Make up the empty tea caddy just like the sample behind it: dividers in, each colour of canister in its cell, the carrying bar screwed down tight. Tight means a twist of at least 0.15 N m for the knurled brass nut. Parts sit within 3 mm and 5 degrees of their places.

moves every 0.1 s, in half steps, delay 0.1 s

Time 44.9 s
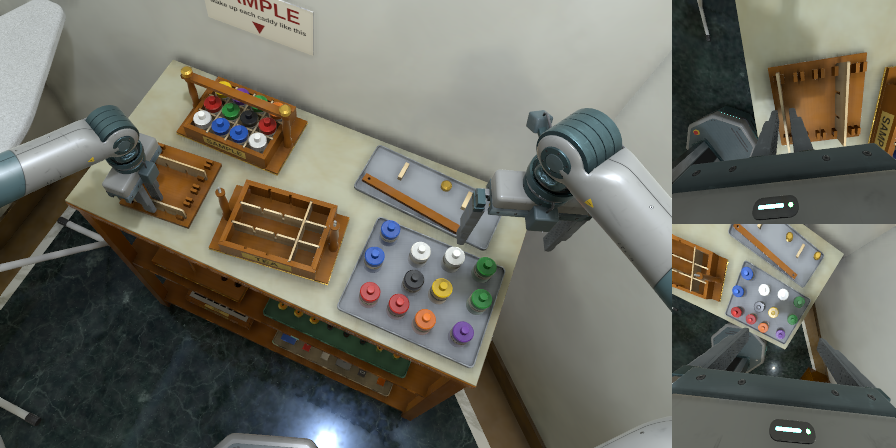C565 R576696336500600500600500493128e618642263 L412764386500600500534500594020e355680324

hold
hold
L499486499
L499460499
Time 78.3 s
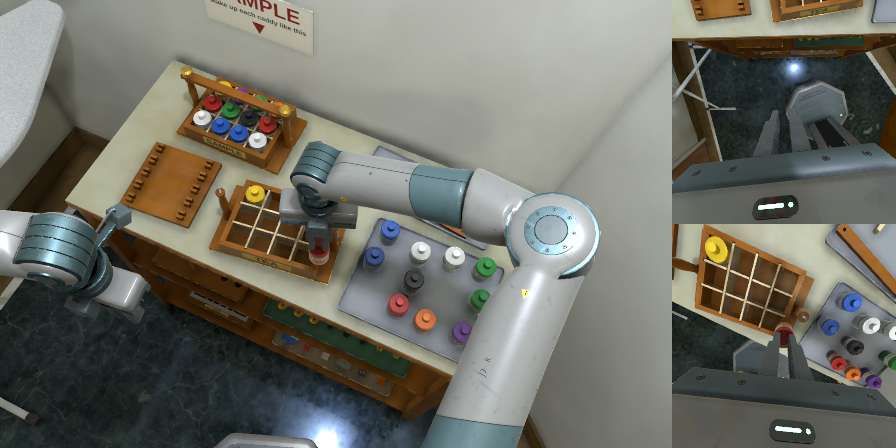C565 R500741354500600499600499493015e573647313 L427714310500600500596500471017e343650311

R388482570e382514545
R387484572e378518541
R388488570
R395496566
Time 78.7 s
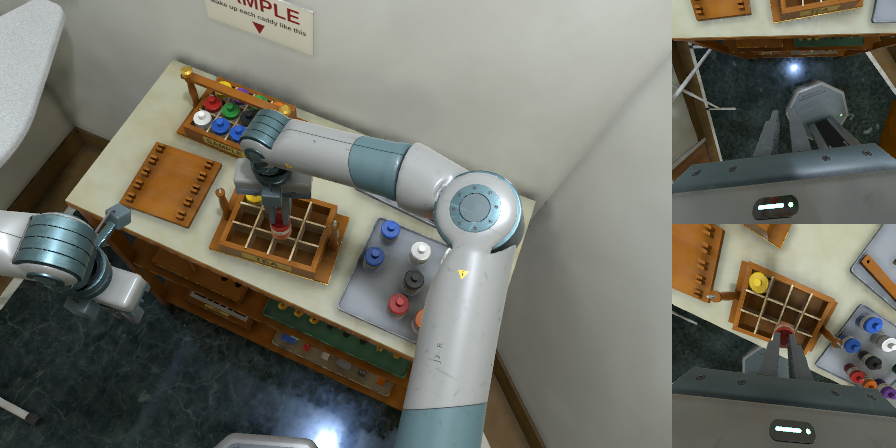C565 R480738367500600499600499493015e552649321 L427714310500600500596500471017e343650311

R405508559504500501500
R432520545
R455526529
R481520515
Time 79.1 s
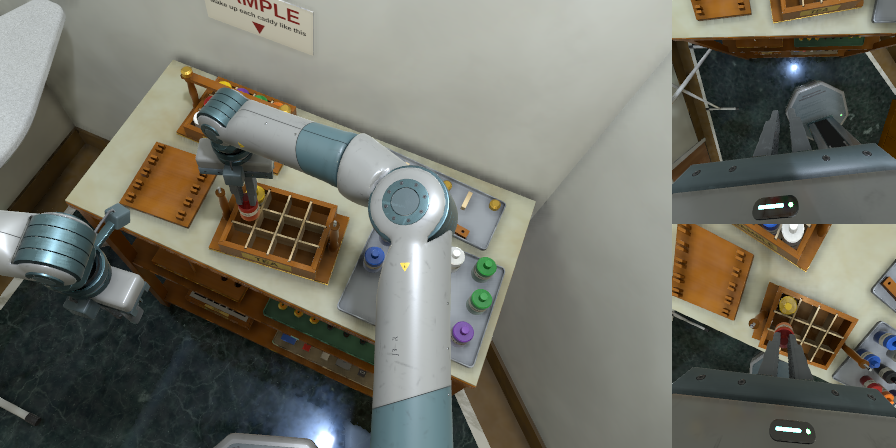C565 R465740376500600499600500493015e533654326 L427714310500600500596500471017e343650311

hold
hold
hold
hold
hold
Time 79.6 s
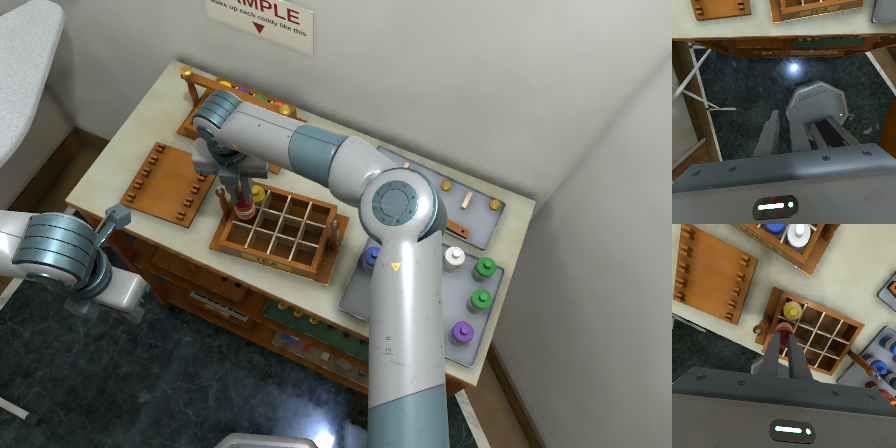C565 R463742378500600500600500493015e530656327 L427714309500600500596500471017e343650311

hold
R506498497
hold
hold
hold
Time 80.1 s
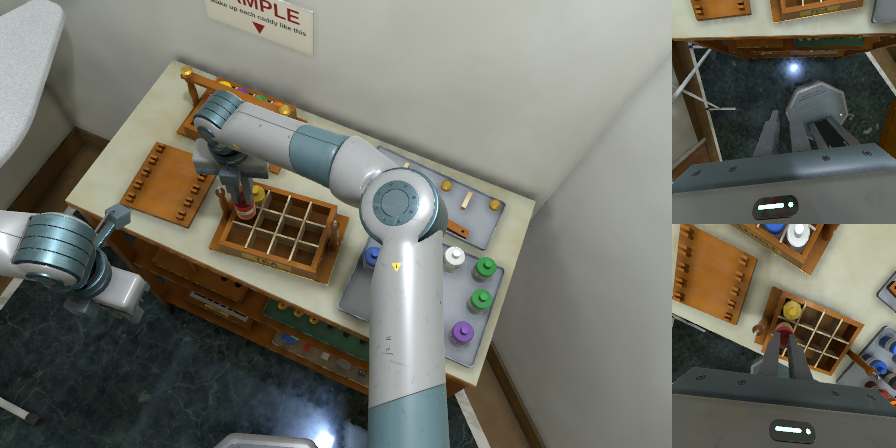C565 R464742378500600500600500493015e530657327 L427714310500600500596500471017e343650311

hold
R500506497
R503518497
R503534497
R503544497
R503552497
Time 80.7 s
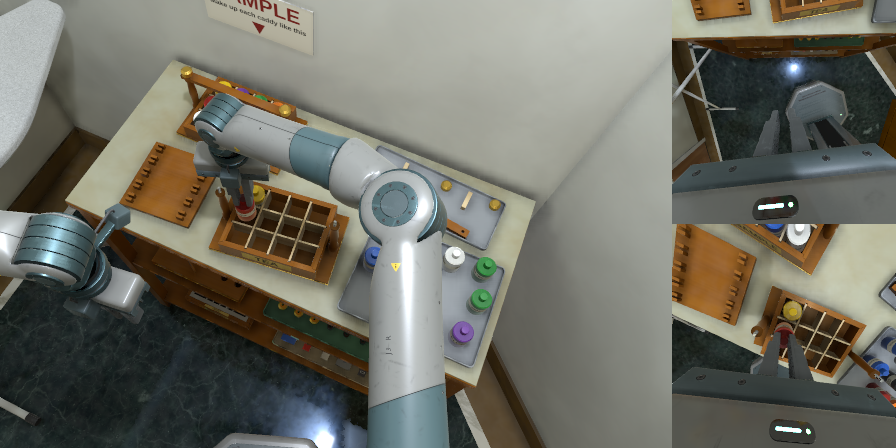C565 R464745378500600500600500493015e530658327 L427714309500600500596500471017e343650311

R501552499500500500500
R501540499
R500528497
R500514497
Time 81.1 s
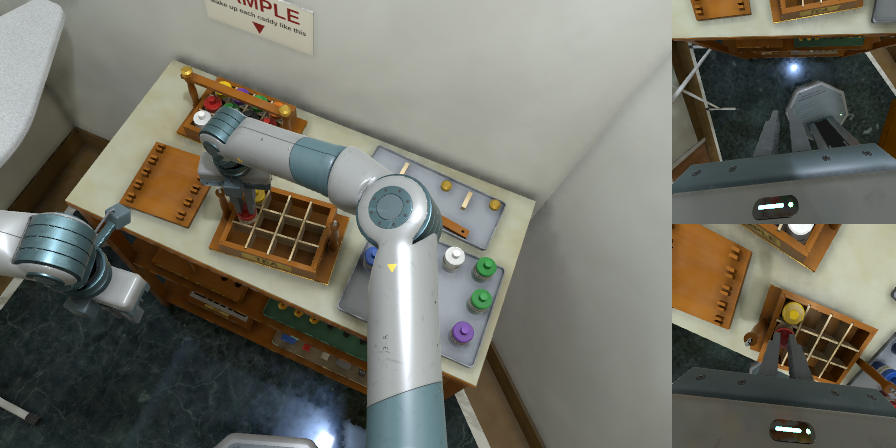C565 R464754378500600500600500493015e530664328 L427714310500600500596500471017e343650311

hold
R503502497
R503500497500500500513
hold
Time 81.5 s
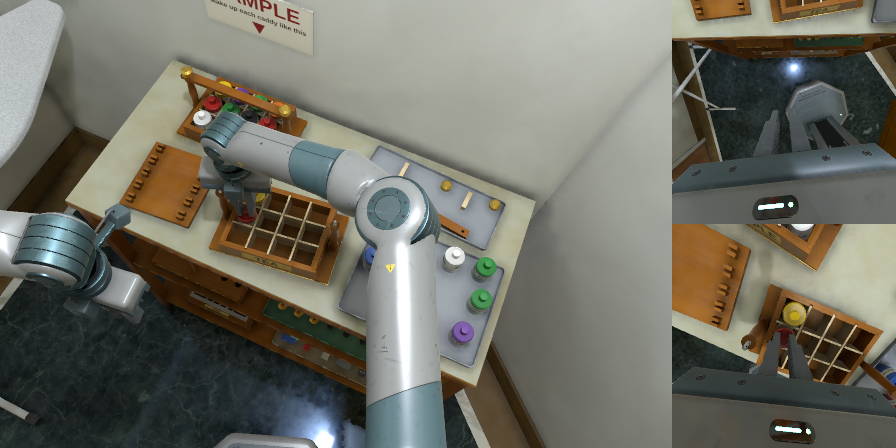C565 R464756378500600500600500493015e530665328 L427714309500600500596500471017e343650311

hold
hold
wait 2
R501470499e494482497
R504444498500500500503
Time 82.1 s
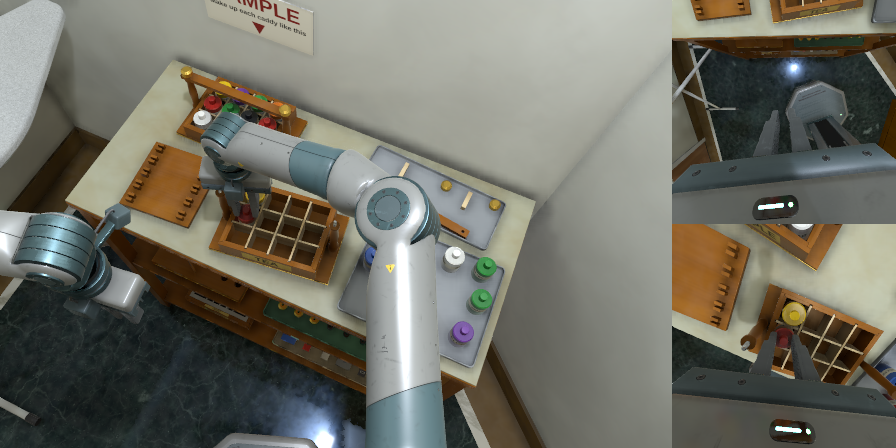C565 R464756377500600500600500493028e530665328 L427714309500600500596500471017e343650311

R523420500
R550416500
R585434501
R612462502
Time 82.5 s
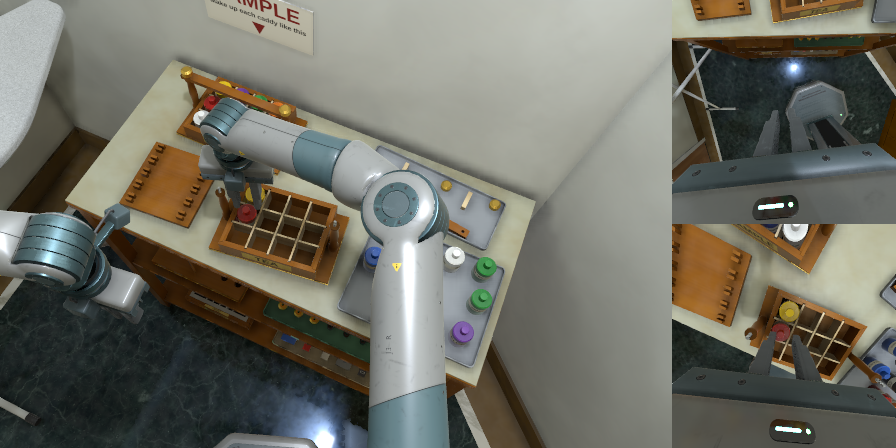C565 R467746378500600500600500493031e533658327 L427714309500600500596500471017e343650311

R629486499
R633500494e604496478
R633504489e603496474
R633506483e601498470
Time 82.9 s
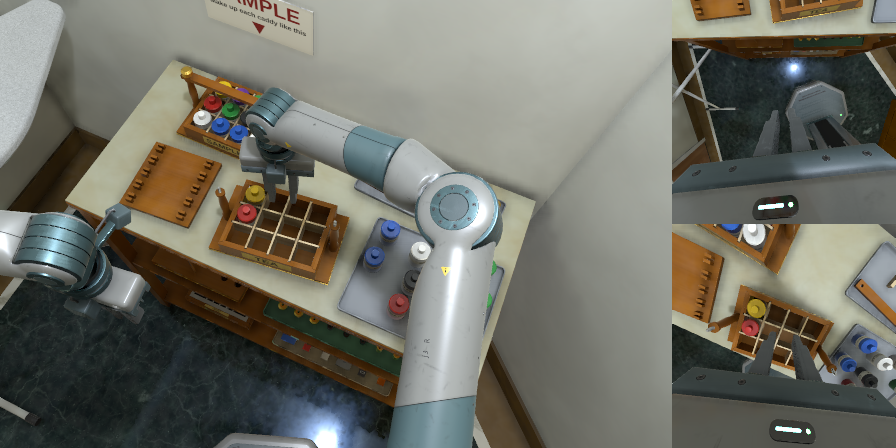C565 R489742378500600500600500493031e555654322 L427714310500600500596500471017e343650311

R631506479e600500465
R632508475
R631508470
R629506466
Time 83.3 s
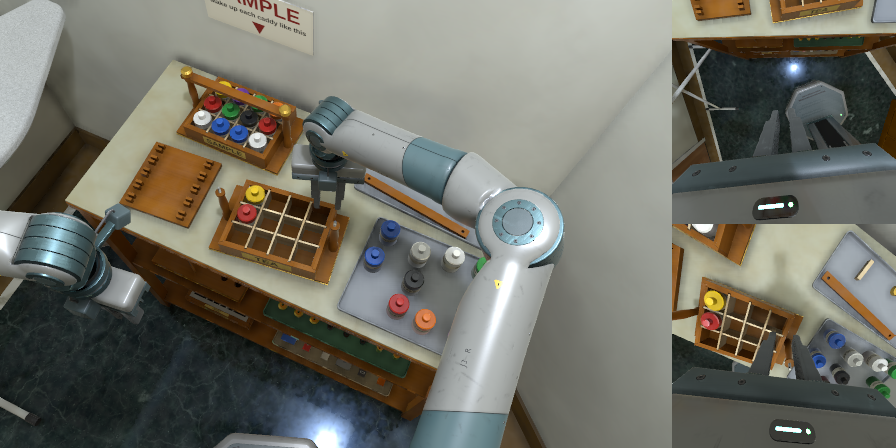C565 R509743375500600500600500493031e568653317 L427714309500600500596500471017e342650311

R626506461
R625506456e592504441
R623510452e589504436
R619514448
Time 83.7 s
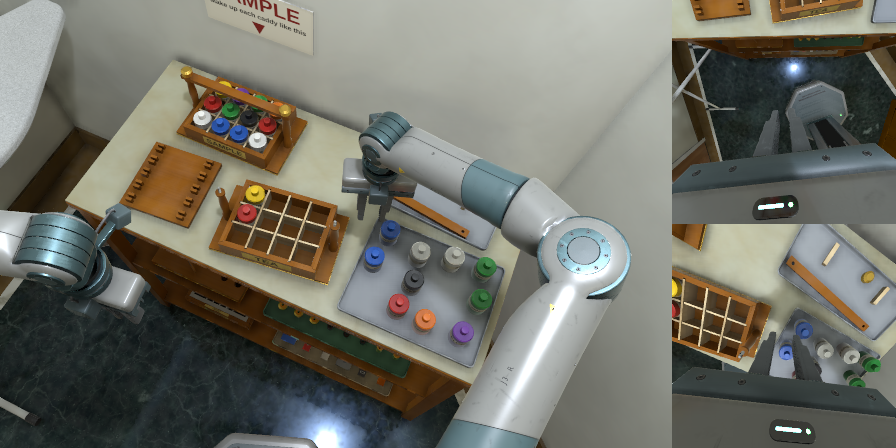C565 R531744369500600500600500493031e586655307 L427714309500600500596500471017e342650311

R609522447
R597528451
R570532462
R545534474
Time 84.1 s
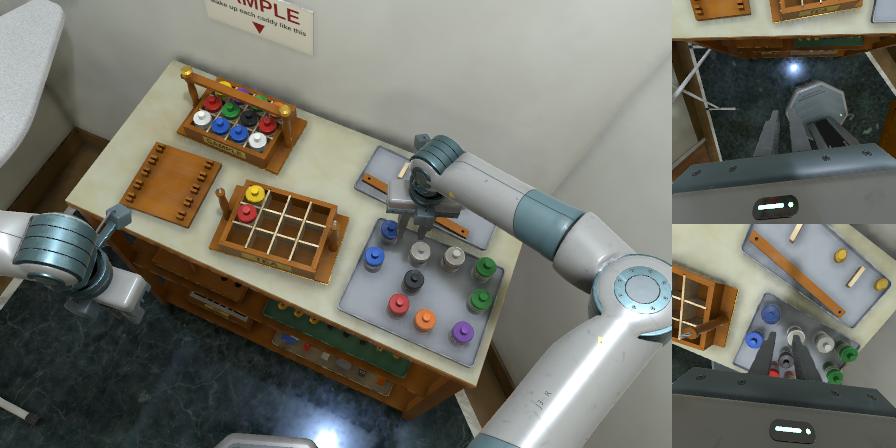C565 R550748361500600500600500493031e601657296 L427714309500600500596500471017e343650311

R519524485
hold
hold
hold
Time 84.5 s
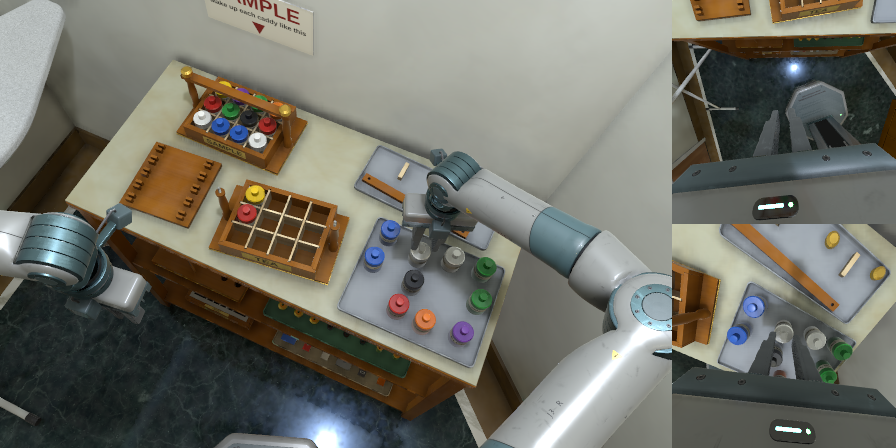C565 R556753358500600500600500493031e605660292 L427714310500600500596500471017e343650311

hold
hold
hold
R496498499
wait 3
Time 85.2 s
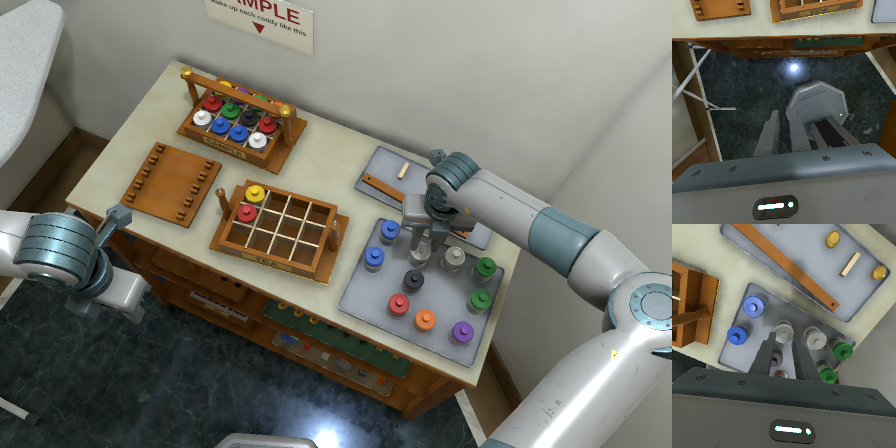C565 R556753357500600500600500493031e605660292 L427714309500600500596500471017e343650311

hold
R500510500
R500520500
R500526500e493508510
R499522499
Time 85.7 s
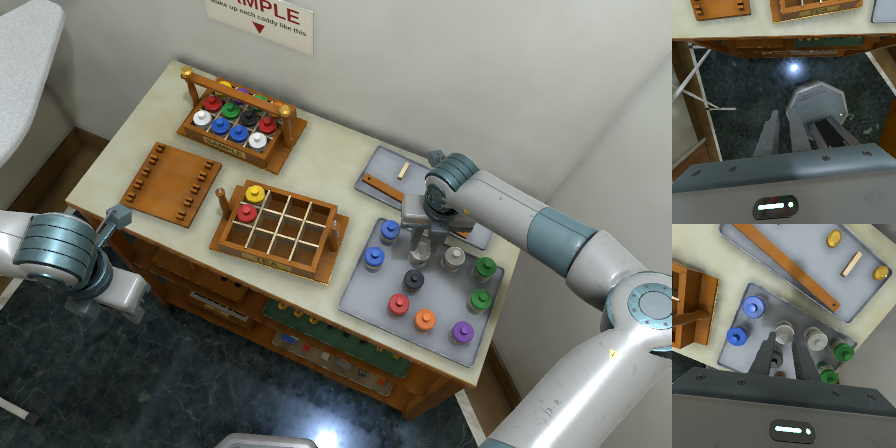C565 R556754358500600500600500493031e604660293 L427714309500600500596500471017e343650311

R499516499
R500510497
hold
hold
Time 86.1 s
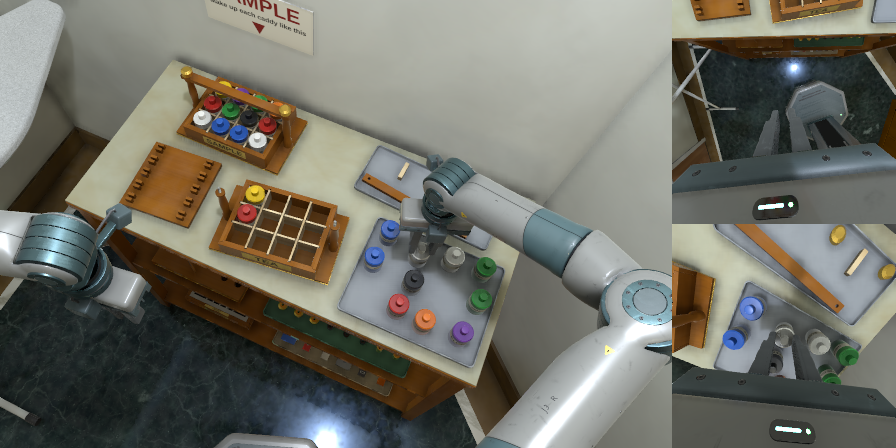C565 R556758358500600500600500493031e604661294 L427714309500600500596500471017e343650311

R500498497500500500470
hold
hold
hold
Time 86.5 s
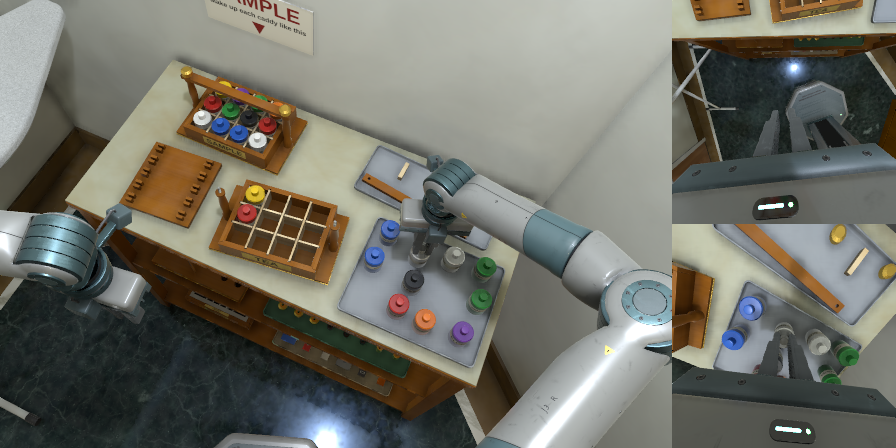C565 R556758358500600500600500493015e604661294 L427714309500600500596500471017e343650311

R499494499
R499472499
R494444497
R479414491
R456402483
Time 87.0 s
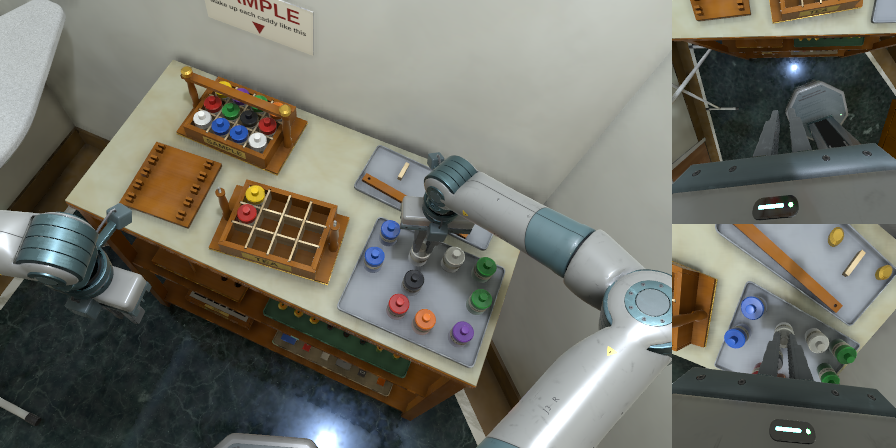C565 R556754358500600500600500493014e604660293 L427714310500600500596500471017e343650311

R423412473e472448512
R395436468e457454528
R376460470e443462542
R368478473e433474552
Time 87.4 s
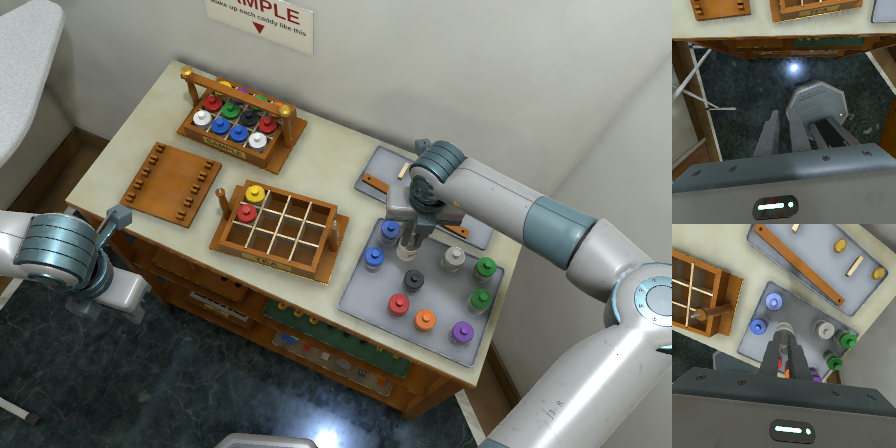C565 R545740354500600500600500493014e601651294 L427714309500600500596500471017e343650311

R365488479e425480558
R364494483e412482563
R363494490e407486563
R363494499e399490562
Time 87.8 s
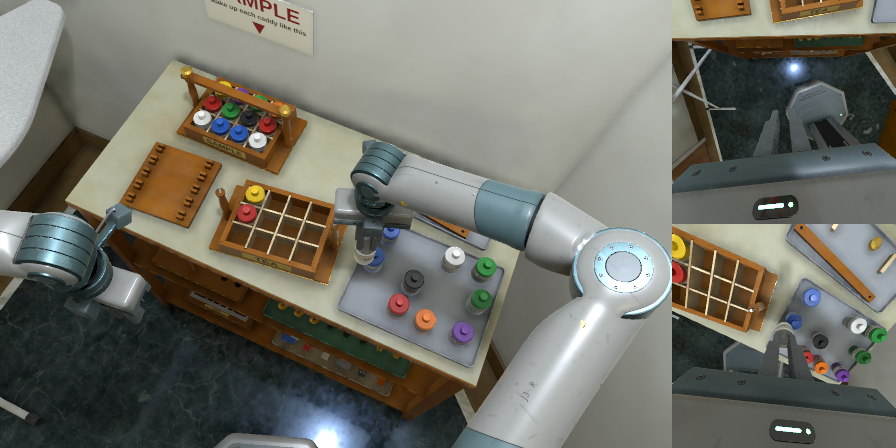C565 R522737351501600500600499493014e588647303 L427714310500600500596500471017e343650311

R363494507e392494560
R365496514e387498558
R365494523e382502553
R368494531e379508548
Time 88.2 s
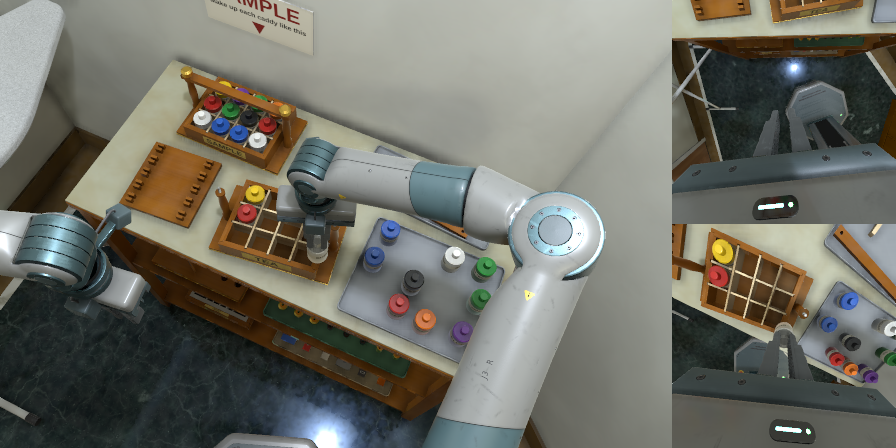C565 R499737352501600499600499493014e570645314 L427714310500600500596500471017e343650311

R369496538e378516544
R374500542e378522538
R384508546e382530534
R398518546e390536528
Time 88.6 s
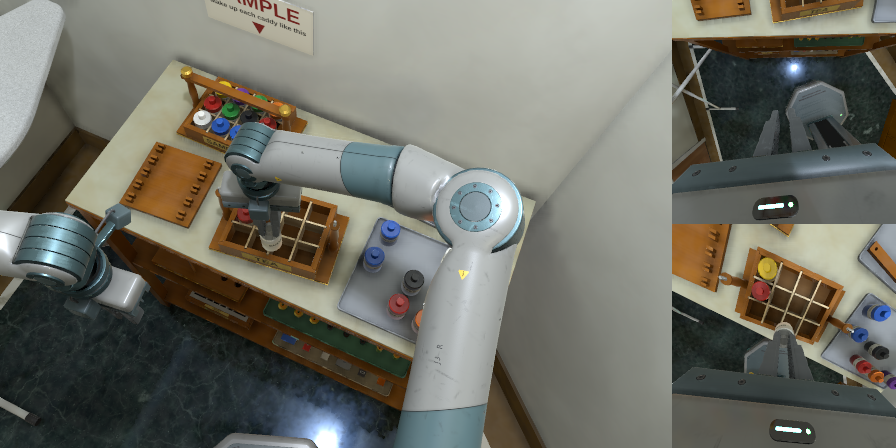C565 R476736358501600499600499493014e549646322 L427714310500600500596500471017e343650311

R423526537
R452530524
R479522513
hold
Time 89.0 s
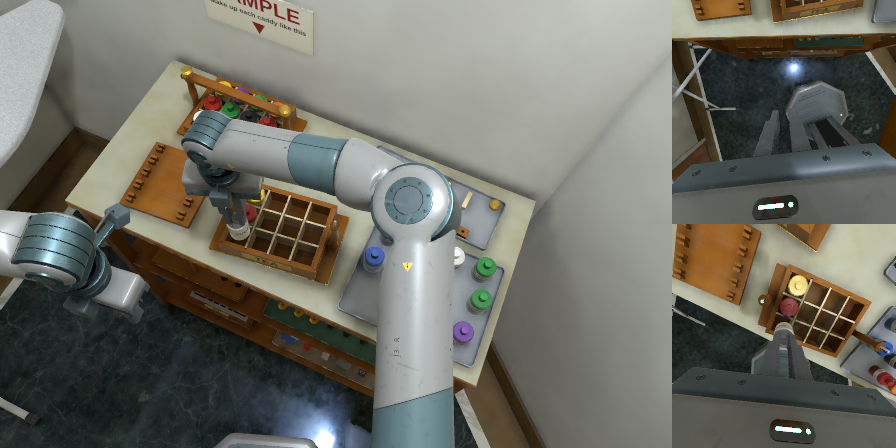C565 R461740365501600499600499493014e533652326 L427714310500600500596500471017e343650311

R500502500
hold
hold
hold
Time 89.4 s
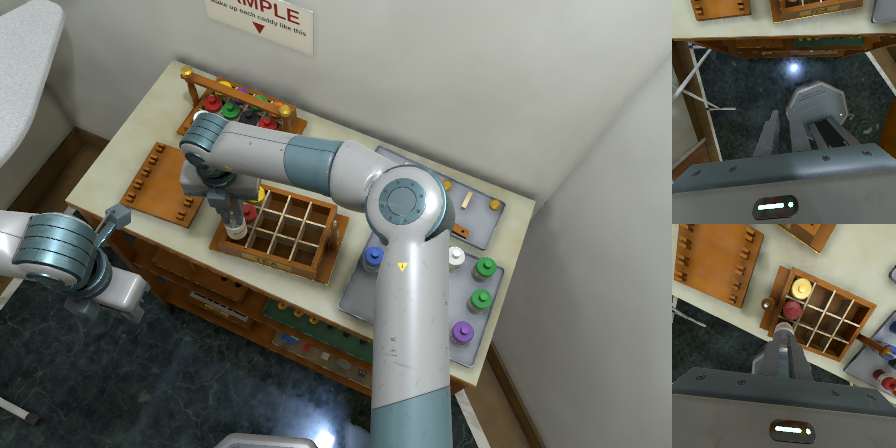C565 R460742366500600500600500493014e532653326 L427714309500600500596500471017e343650311

hold
hold
R506498497
hold
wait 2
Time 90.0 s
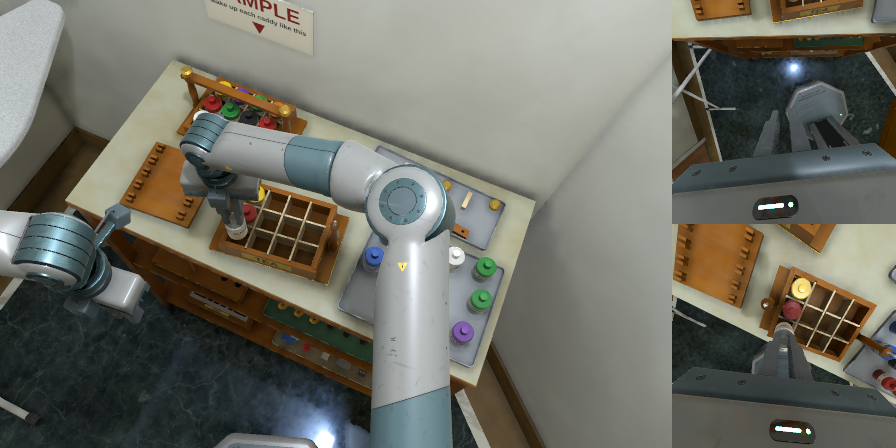C565 R460742366500600500600500493014e532653326 L427714310500600500596500471017e343650311

R503496497
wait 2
R503508497501500501500
R503518497
R504534498
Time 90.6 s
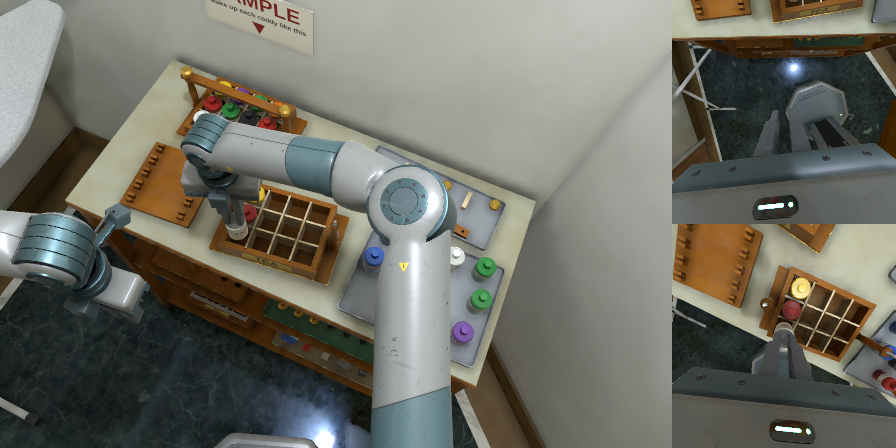C565 R460743366500600500600500493014e532653326 L427714309500600500596500471017e343650311

R503544500
R501552499
R500552497
R501540499
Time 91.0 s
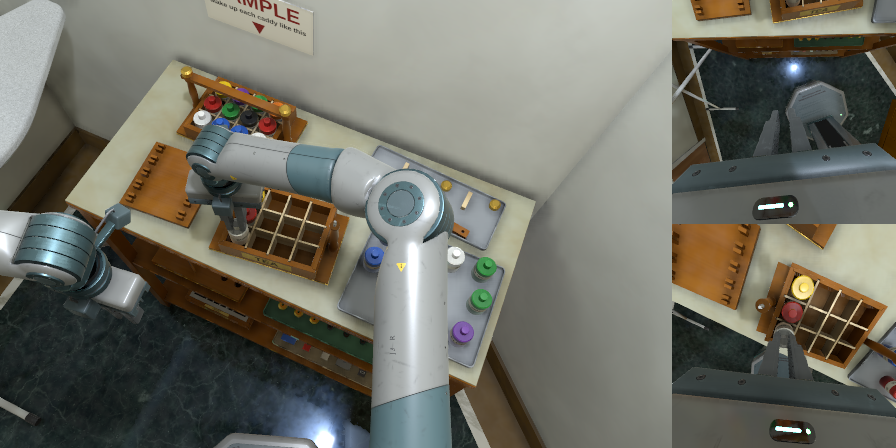C565 R460751366500600500600500493014e532657327 L427714310500600500596500471017e343650311

R501528499
R501514499
R503506497
R503502497
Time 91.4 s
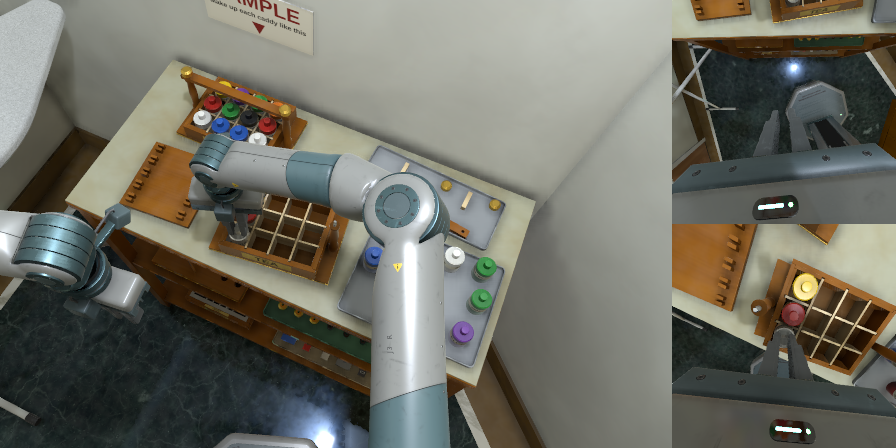C565 R460756366500600500600500493014e532661328 L427714310500600500596500471017e343650311

R503500497500500500513
hold
hold
hold
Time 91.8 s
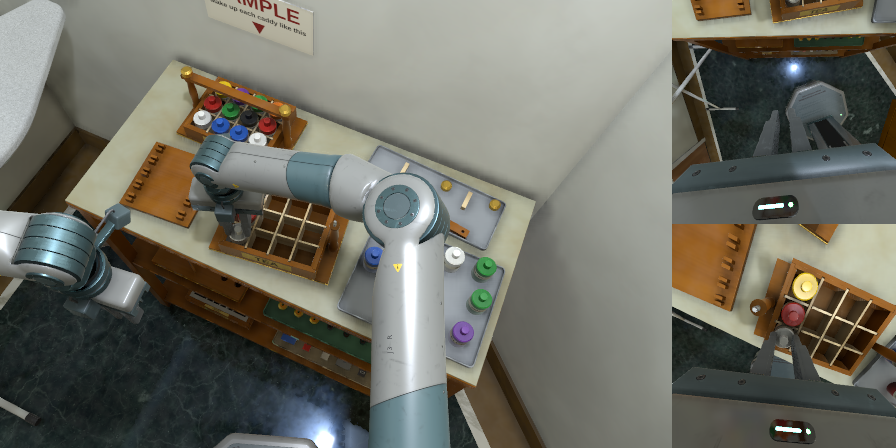C565 R460756366500600500600500493027e532661328 L427714310500600500596500471017e343650311

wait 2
R507474496
R518450490500500500503e515466493
R549440478
R581448461
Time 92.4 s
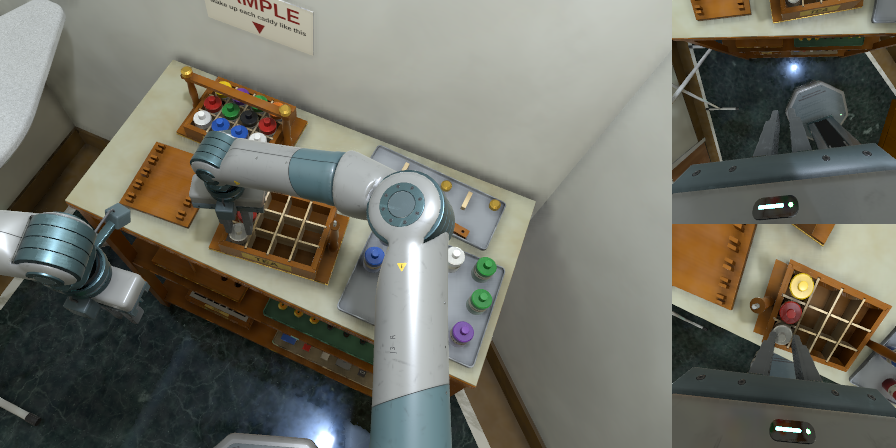C565 R462752365500600500600500493031e533659327 L427714310500600500596500471017e343650311

R608468451
R619482445
R620492444e617480465
R620496444e614482459
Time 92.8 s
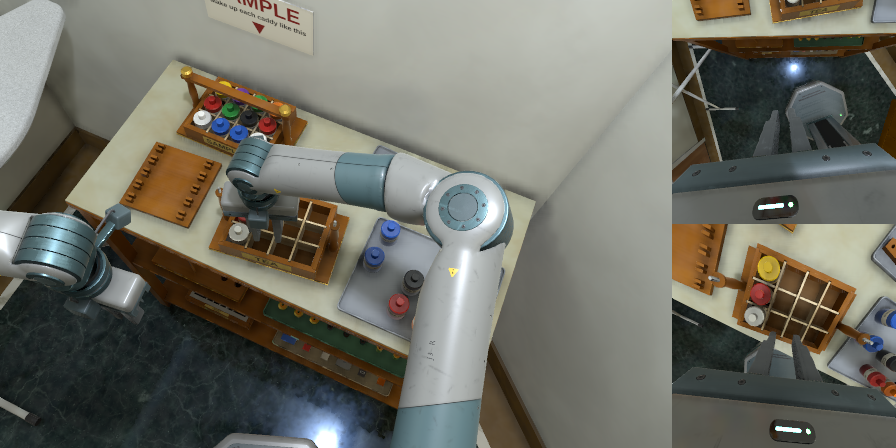C565 R479746358500600501600501493030e550652323 L427714309500600500596500471017e343650311

R620498444e612488455
R622498442e612494449
R623498444e608496445
R622498442e609500438
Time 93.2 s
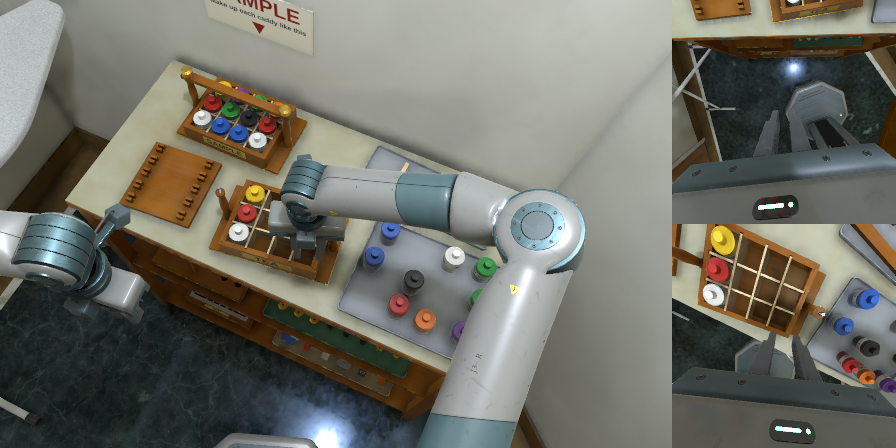C565 R500746348499600501600501493030e570649315 L427714309500600500596500471017e342650311

R620500444e605502434
R620500444e606508427
R620498444e604510420
R620498444e597510416
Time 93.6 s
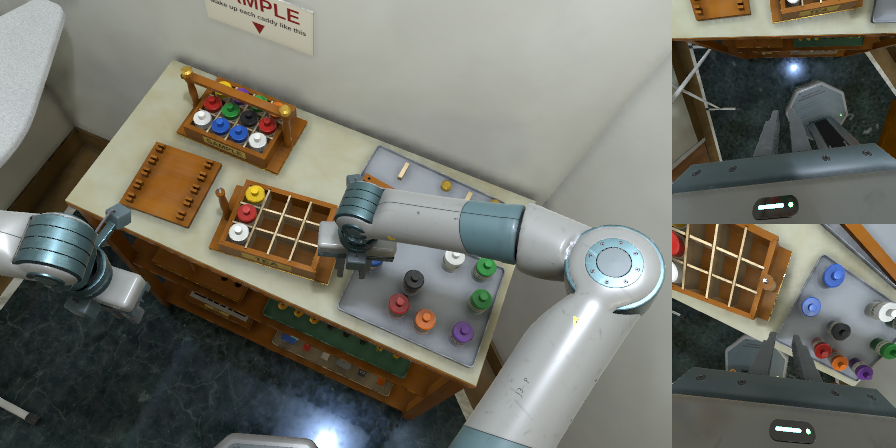C565 R521746339499600501600501493030e589648303 L427714309500600500596500471017e342650311

R620498444
R620500444
R619498445
R618500444
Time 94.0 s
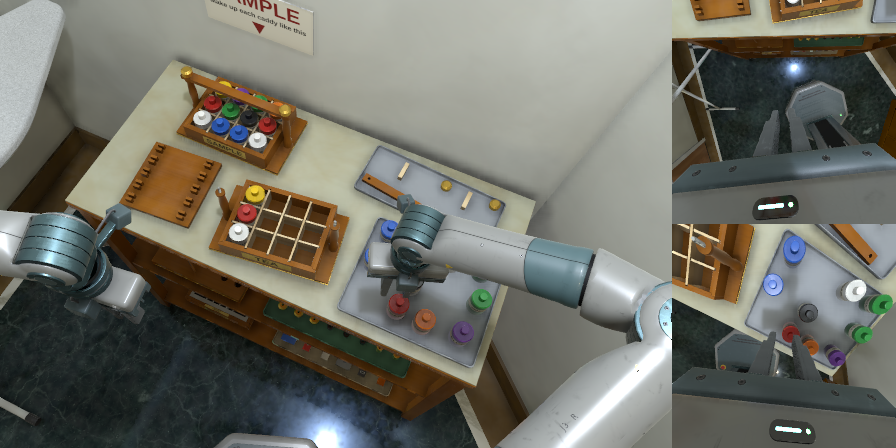C565 R541746330499600501600501493030e607651287 L427714309500600500596500471017e342650311

R618502444e581552387
R616504445
R611512448
R599520454
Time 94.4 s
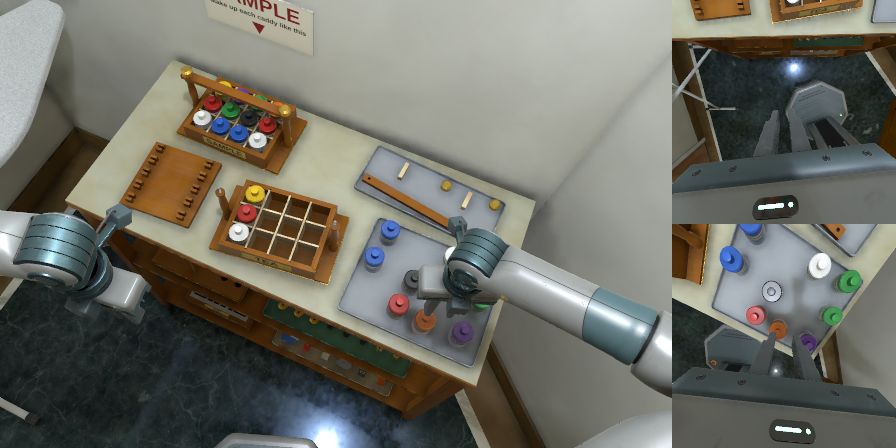C565 R562747320499600500600501493030e622659266 L427714309500600500596500471017e343650311

R571530466
R545532476
R521522490
R507510496
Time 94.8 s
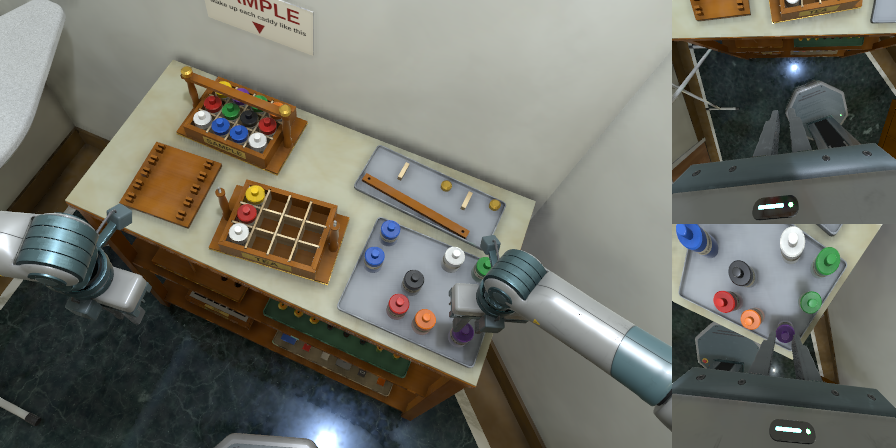C565 R574752315499600500600501493030e628666252 L427714309500600500596500471017e342650311

hold
hold
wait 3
R496498499
R493498499
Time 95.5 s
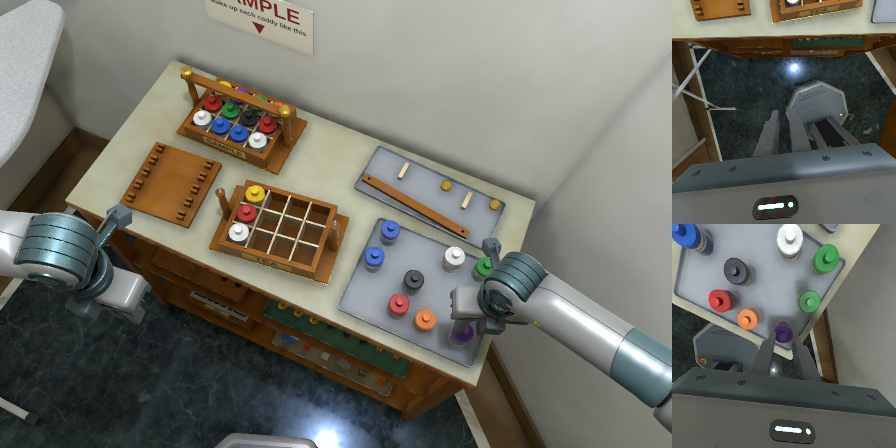C565 R574753315500600500600500493030e629667252 L427714309500600500596500471017e343650311

hold
hold
hold
R499510499
